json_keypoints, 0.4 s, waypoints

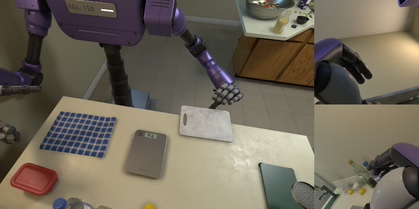R 684 -68 1200, -21 96 -19, 98 22 3, 168, tips 26 -19 216, 37 182 218, 7 183 219, -22 184 213, -49 181 180. L 272 721 930, 82 -57 0, -1 -2 -100, 68, tips 26 -33 218, 37 -126 220, 7 -127 219, -22 -129 212, -48 -133 191. Camera 966 481 1710, -61 -10 -78, -18 98 2
{"right": {"points": [708.8, -182.8, 1222.2, 592.1, -88.1, 1196.9, 775.5, -47.2, 1202.3], "thumb": [26.4, -18.6, 216.2], "index": [36.8, 182.4, 218.3], "middle": [7.0, 183.1, 219.3], "ring": [-21.8, 183.9, 212.8], "little": [-49.0, 180.8, 180.0]}, "left": {"points": [173.7, 789.6, 929.3, 271.9, 720.4, 885.6, 272.7, 722.1, 973.6], "thumb": [26.4, -32.8, 217.9], "index": [36.8, -126.5, 219.5], "middle": [7.2, -127.4, 219.2], "ring": [-22.0, -129.0, 212.4], "little": [-48.0, -132.7, 191.3]}}

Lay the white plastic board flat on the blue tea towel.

{"right": {"points": [708.2, -182.9, 1223.2, 591.9, -88.0, 1196.7, 775.4, -47.7, 1202.4], "thumb": [26.1, -18.5, 216.2], "index": [36.9, 182.3, 218.3], "middle": [6.9, 183.1, 219.3], "ring": [-21.9, 183.8, 212.8], "little": [-49.1, 180.7, 180.0]}, "left": {"points": [178.4, 793.6, 923.3, 272.5, 720.9, 877.3, 275.3, 721.1, 963.2], "thumb": [26.4, -35.8, 217.9], "index": [36.8, -127.3, 219.5], "middle": [7.2, -128.4, 219.2], "ring": [-22.0, -128.9, 212.4], "little": [-47.7, -133.0, 191.3]}}
